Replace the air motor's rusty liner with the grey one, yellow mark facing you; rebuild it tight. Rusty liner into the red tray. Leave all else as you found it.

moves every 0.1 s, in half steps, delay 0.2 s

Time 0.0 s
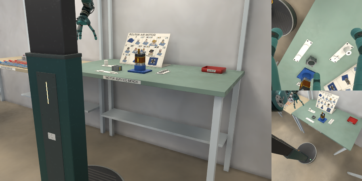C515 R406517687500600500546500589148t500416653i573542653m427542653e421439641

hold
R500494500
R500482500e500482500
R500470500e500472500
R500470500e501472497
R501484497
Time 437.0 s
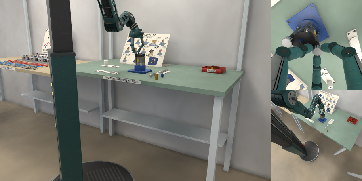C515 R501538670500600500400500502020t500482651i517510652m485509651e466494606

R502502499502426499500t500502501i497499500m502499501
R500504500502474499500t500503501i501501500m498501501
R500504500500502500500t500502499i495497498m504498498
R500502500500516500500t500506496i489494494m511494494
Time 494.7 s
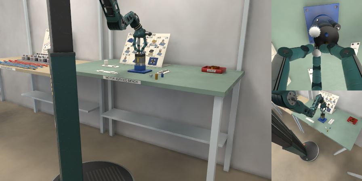C515 R507539679499600501407499463016t500484651i514508651m485509652e470489611

R501500502500596500500m514491492
R501500502500586500500t500509496i488493494m513492493
R503498501500556500500t500504498i495497497m506496497
R502498499500518500500t500499500i500500501m499500500
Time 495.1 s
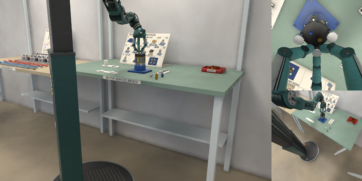C515 R507539679500600500409500542016t500484651i514508651m485508651e472476624

R503498501501470502500t500499500i501500500
R501498502501430502500t500498500i501501500m499501500
R500498500501402502500
R499498498500388500500
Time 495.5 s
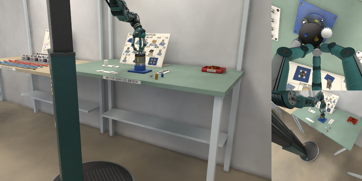C515 R507538679501600500422501562019t500483651i516509652m484509652e474471627

R499498498502382499500
R499500498502380499500i500500499
R501502497500382500500
R502502499500380500500
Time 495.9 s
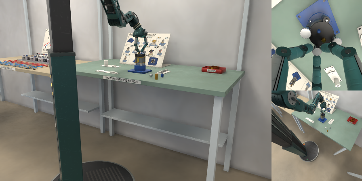C515 R507538679500600500400500493021t500481651i516509651m484509652e470486615

R502502499502398499500t500498501i499499502m503498501
R502502499502444499500
R502504499500486500500i498499501m500500501
R500502500500506500500t500503499i497498498m505497497
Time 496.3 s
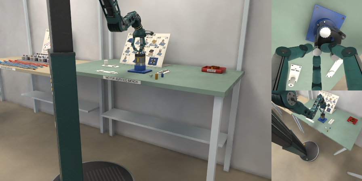C515 R507538679500600500436500423021t500481652i516509651m484509652e471493605

R500502500500526500500t500508497i491495495m511494494
R500502500501566502500t500512494i486492491m517490490
R500500500501600502500t500507497i490494495m512493494
R500500500500616500500i491495495
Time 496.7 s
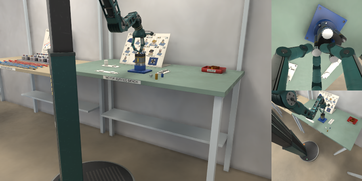C515 R507538679500600500439500421019t500481652i515508652m485509653e471494605

R501500502497620499500t500507497i490494495m513492493
R501500502497620499500t500509496i488493493m515492491
R503498501499616498500i487493493m515491491
R502498499499602498500
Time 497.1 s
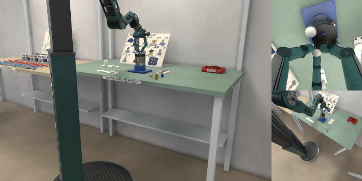C515 R507539679499600500401499488016t500483651i514508651m486508652e470487614

R502498499500590500500
R502498499500570500500
R502498499500538500500
hold
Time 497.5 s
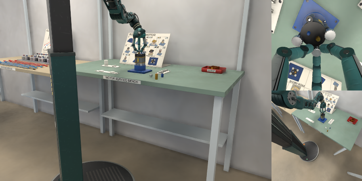C515 R507539679500600500418500558016t500483651i514508651m486508652e473473626

hold
hold
R502498499501494502500t500505498i493496497m509495496
R502498499501482502500t500501500i499500500m501500500
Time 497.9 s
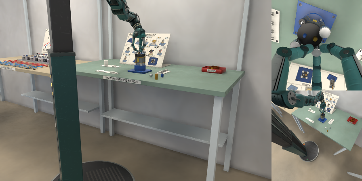C515 R507539679501600500429501571016t500483651i514508651m486508652e475467630

R502498499501452502500t500499500i501500500m499500500
R500496500500420500500t500498500i501501500m499501500
R500496500502398499500i500500499
R499498498502388499500
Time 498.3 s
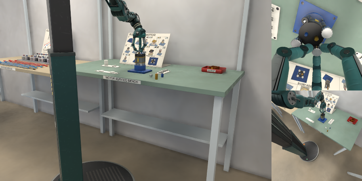C515 R507538679500600500423500564018t500482651i515509652m485509653e474472627

R501500497500382500500t500501500
R501502497500380500500
R502502499500380500500m500500499
R501502497502380499500t500498501i502501501m501500500
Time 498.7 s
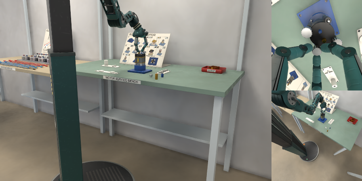C515 R507538679499600500401499487021t500481651i516509651m484509652e470487614

R500502500502410499500t500503501i498499501m501500500
R500504500t500503501m499500500
R500504500501496502500t500501499i498499499m503498498
R499504498501508502500t500503498i494497497m509495496
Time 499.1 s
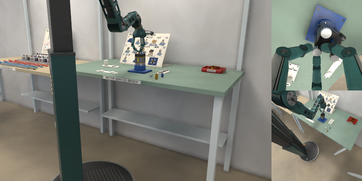C515 R507538679500600500439500421021t500481652i517510652m483510653e471494605

R499502498500536500500t500507496i491495495m512493494
R500500500500578500500
R500500500500608500500m510494495
R500500500500618500500t500507496i491495495m511493494
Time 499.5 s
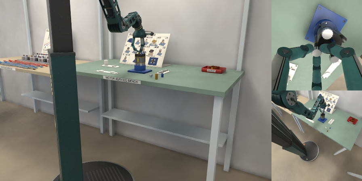C515 R507539679500600500434500425017t500483652i514508651m485509652e471494605

R501500502500620500500t500509496i490494494m513492493
R501500502500622500500t500510495i488493493m514491492
R501498502500612500500
R501498502498596501500
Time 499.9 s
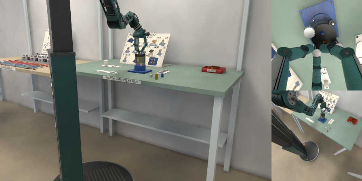C515 R507539679500600501400500494016t500484651i514508651m485508651e470487614

R503498501498584501500t500508496i490494494m513492493
R503498501500556500500t500504498i495497497m506496497
R502498499500518500500t500499500i499500500m499500500
R500498500500470500500t500499500i501500500
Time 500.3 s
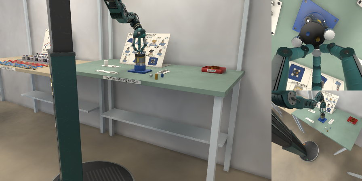C515 R507539679500600500420500561016t500484651i514508651m486508651e474472627

R500496500501430502500t500498500i501501500m499501500
R500496500501402502500t500499500
R500498500500390500500
R499500498500382500500
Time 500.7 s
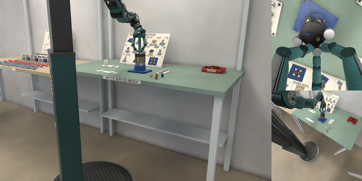C515 R507538679501600500418501557020t500482651i516509652m484509652e473475625

R499500498500380500500
R502500499502380499500
R502502499502380499500
R502504499502398499500t500498501i498499501m502499501
